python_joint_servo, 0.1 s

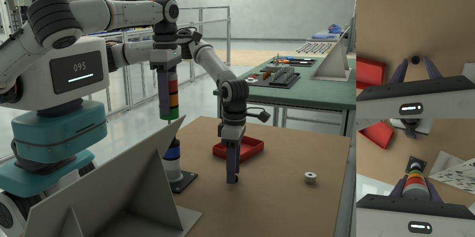R joints 119 0 -96 80 -60 90 -112, 402 68 998, 0 0 -100, 17 -99 0, 54. L joints 102 16 -124 65 -65 68 48, 574 136 785, 0 0 -100, 12 -99 0, 56. Torso joints 273. Base. Camera 837 -693 1265, -45 83 -33, 89 46 -4
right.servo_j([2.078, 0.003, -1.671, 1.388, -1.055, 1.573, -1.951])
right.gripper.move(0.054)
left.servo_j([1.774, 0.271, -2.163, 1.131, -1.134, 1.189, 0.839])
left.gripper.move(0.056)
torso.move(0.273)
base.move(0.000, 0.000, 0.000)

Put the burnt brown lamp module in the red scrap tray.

right.servo_j([2.112, -0.009, -1.638, 1.333, -1.030, 1.632, -1.972])
right.gripper.move(0.044)
left.servo_j([1.862, 0.353, -2.166, 1.299, -1.177, 1.166, 0.838])
left.gripper.move(0.060)
